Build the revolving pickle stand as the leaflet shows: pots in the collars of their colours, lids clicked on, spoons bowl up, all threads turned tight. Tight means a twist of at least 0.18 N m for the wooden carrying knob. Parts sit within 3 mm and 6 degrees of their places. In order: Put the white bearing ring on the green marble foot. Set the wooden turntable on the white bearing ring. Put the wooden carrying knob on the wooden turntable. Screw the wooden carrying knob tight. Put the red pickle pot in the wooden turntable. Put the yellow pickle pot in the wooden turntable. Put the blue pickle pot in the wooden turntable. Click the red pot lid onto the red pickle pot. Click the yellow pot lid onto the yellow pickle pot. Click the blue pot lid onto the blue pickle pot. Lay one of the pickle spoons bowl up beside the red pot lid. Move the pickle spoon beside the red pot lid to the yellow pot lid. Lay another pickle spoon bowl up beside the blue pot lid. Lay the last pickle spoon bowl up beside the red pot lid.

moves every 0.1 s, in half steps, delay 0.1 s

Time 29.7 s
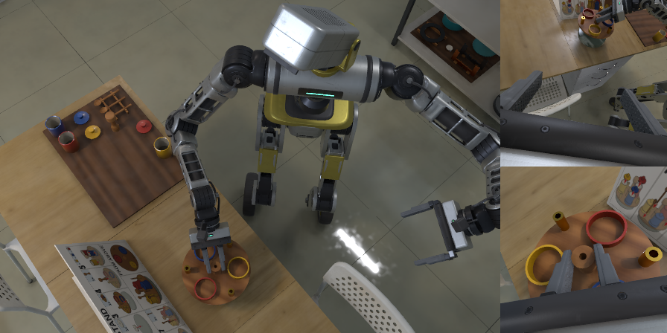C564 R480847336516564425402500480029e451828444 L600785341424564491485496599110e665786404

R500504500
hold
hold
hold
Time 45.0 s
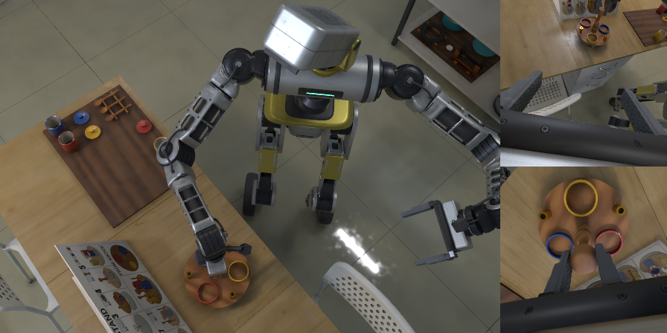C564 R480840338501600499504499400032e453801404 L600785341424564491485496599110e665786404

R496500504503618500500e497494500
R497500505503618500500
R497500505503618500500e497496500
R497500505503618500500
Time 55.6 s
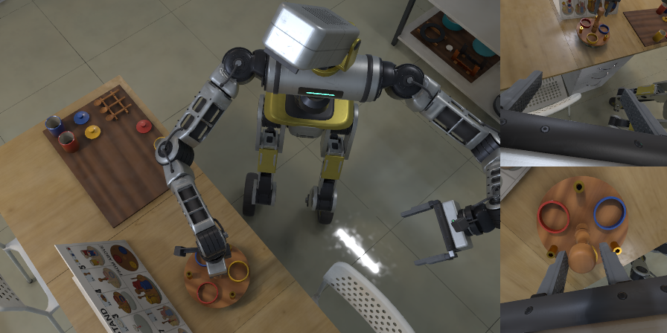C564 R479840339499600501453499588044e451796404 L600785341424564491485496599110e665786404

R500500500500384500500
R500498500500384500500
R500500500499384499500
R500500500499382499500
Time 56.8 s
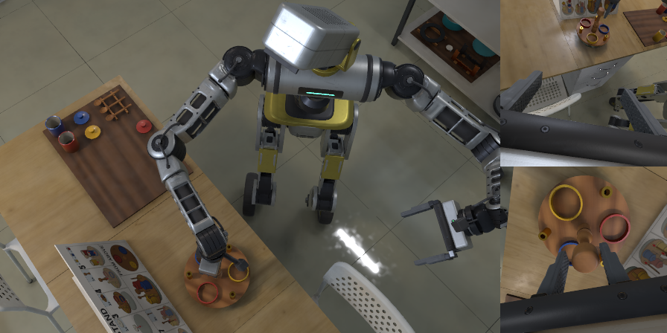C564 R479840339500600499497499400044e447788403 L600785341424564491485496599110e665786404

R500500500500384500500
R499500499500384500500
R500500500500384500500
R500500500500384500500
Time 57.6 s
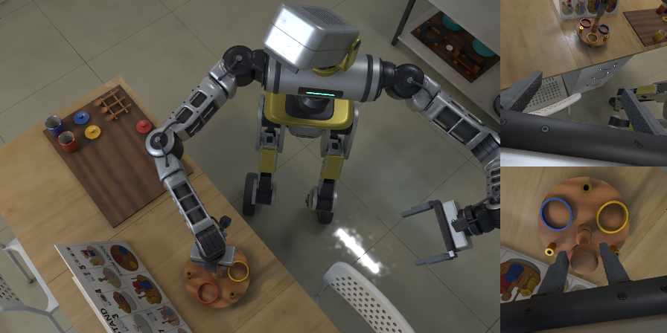C564 R479840339500600500599500489044e447785403 L600785341424564491485496599110e665786404

hold
R500500500500502500460
R500500500500500500460
R499500501500500500467
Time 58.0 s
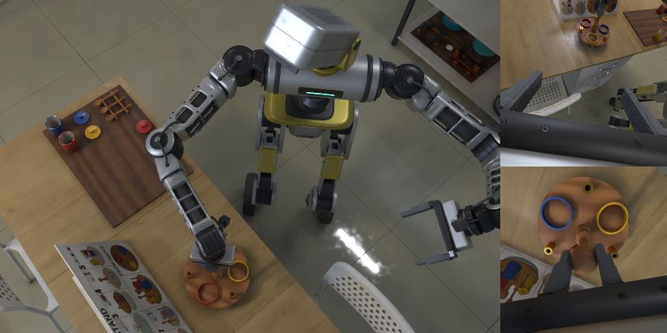C564 R480840339501600500599499489032e447785403 L600785341424564491485496599110e665786404

hold
R500500500500512500500
R500500500500554500500
R500500500500594500500e503514503
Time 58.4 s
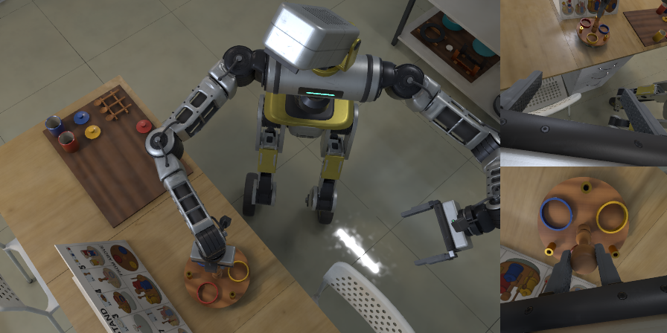C564 R480840339501600500596499472032e447786403 L600785341424564491485496599110e665786404

R499500501500612500500
R499500501500616500500
R499500501500618500500
R497500503500618500500
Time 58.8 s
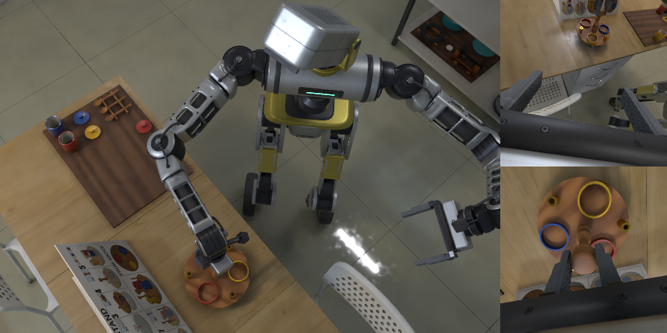C564 R480840338500600499542499409032e448788403 L600785341424564491485496599110e665786404

R497500503501618499500
R497500503501618499500
R496500504500616500500
R496500504501616501500
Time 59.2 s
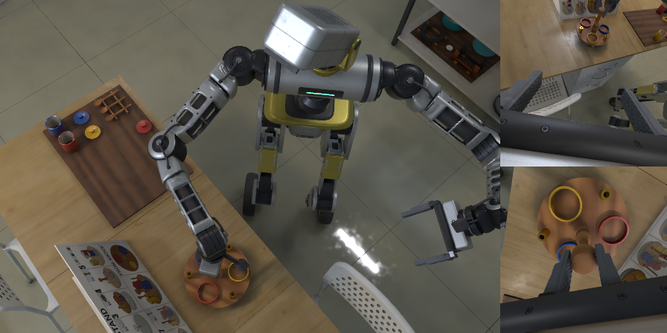C564 R480840338500600499457499410032e448790403 L600785341424564491485496599110e665786404

R497500505503618500500
R497500505503618500500
R497500505503616500500
R498500507503616500500
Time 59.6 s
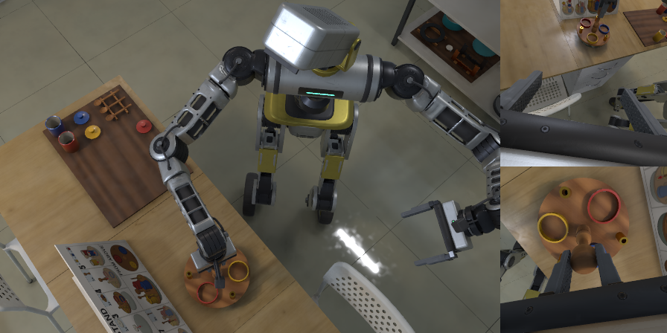C564 R480840338499600499403499475032e449792403 L600785341424564491485496599110e665786404

R498500507501618499500
R500500506501618499500
R500500506501616499500
R503500506501616499500e510522502
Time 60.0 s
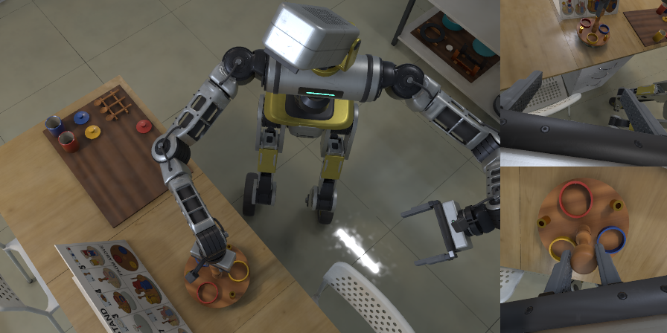C564 R479840338499600499426500567032e450795404 L600785341424564491485496599110e665786404

R503500506501616499500
R503500506501616499500
R503500506500616497500
R504500504500616497500
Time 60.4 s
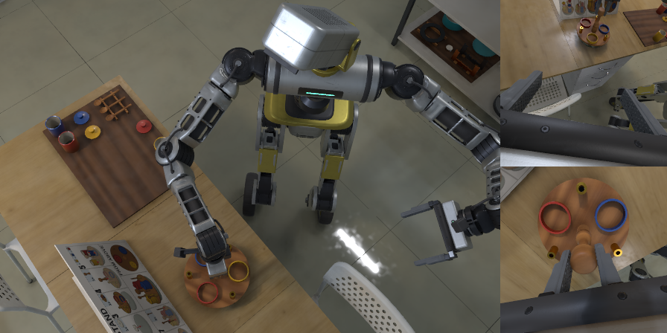C564 R479840338499600500493500600032e452799404 L600785341424565491485496599110e665786404

R503500503501616499500
R503500503500606500500
R503500503500564500500
hold
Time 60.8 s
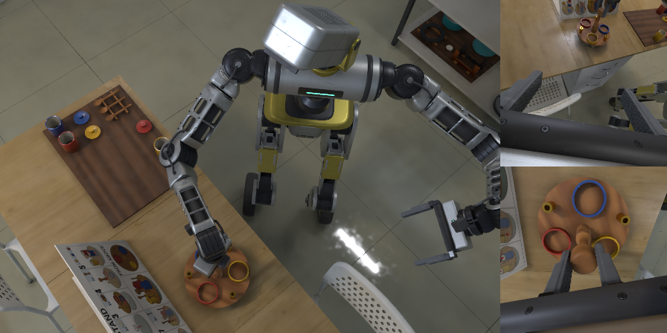C564 R479841339500600501560499580032e454801404 L600785341424564491485496599110e665786404

R501500501500502500500
hold
R501500501500500500512
hold
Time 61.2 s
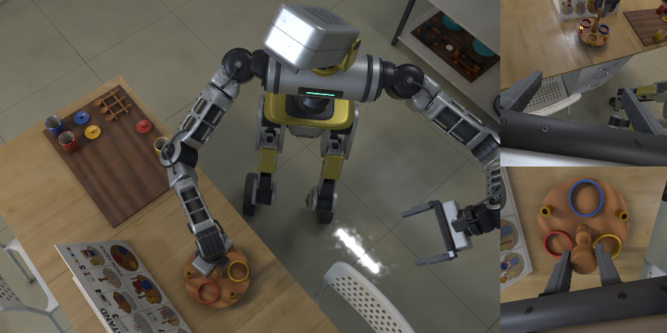C564 R479841339500600501561499579044e454802404 L600785341424564491485496599110e665786404

hold
hold
R500500500500488500500
R500500500500446500500
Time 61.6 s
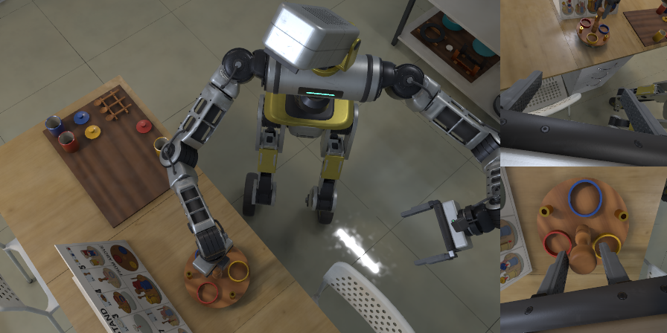C564 R479841339500600501559499581044e454802404 L600785341424564491485496599110e665786404

R500500500500404500500
R500500500500386500500
R500498500500384500500
R500500500500384500500
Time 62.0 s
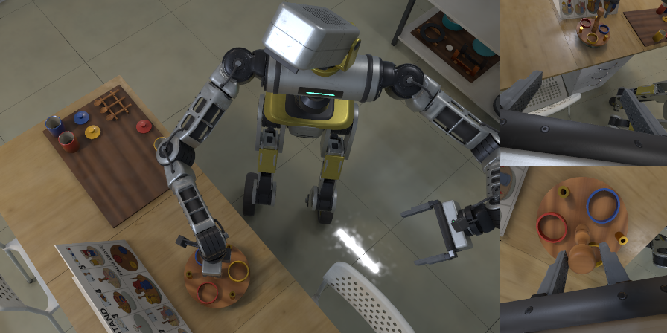C564 R479841339499600501484499599044e452798404 L600785341424564491485496599110e665786404

R500500500500384500500
R501500499499384499500
R500498500499384499500
R500500500500384500500
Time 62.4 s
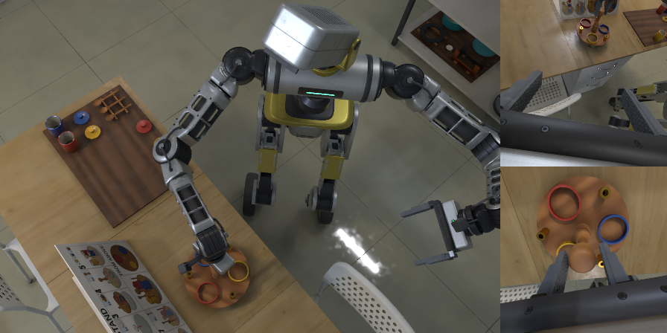C564 R479841339500600500414500552044e450795404 L600785341424564491485496599110e665786404

R500500500500382500500
R500500500500382500500
R500500500500384500500
R500500500500384500500
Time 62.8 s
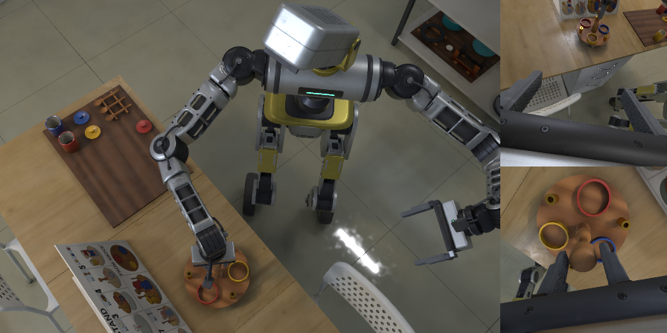C564 R479841339500600500406500467044e449792403 L600785341424564491485496599110e665786404

R500500500500384500500
R500500500500384500500
R500500500500384500500
R501500499500384500500
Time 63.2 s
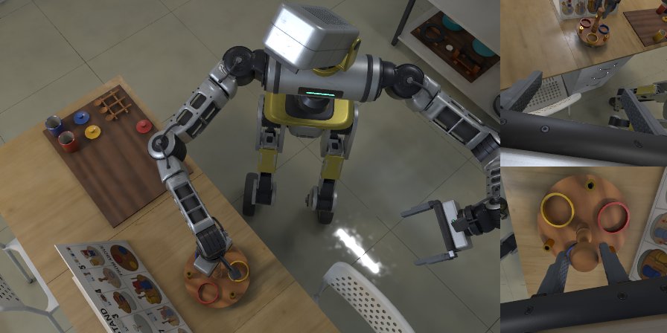C564 R479841339500600500465500406044e448789403 L600785341424564491485496599110e665786404

R500500500500384500500
R500500500500384500500
R500500500500382500500
R500498500500382500500
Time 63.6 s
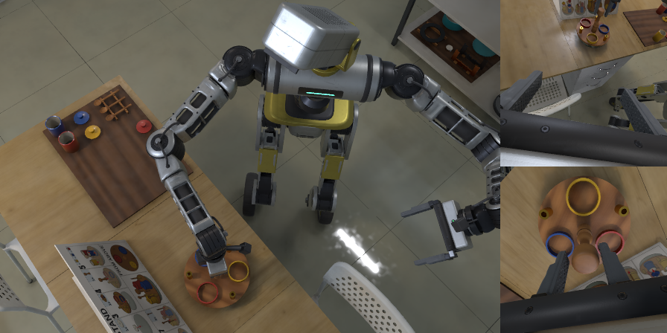C564 R480841339500600499549500413044e447787403 L600785341424564491485496599110e665786404

R500500500500384500500
R500500500500384500500
R500500500500394500500
R500500500500436500500
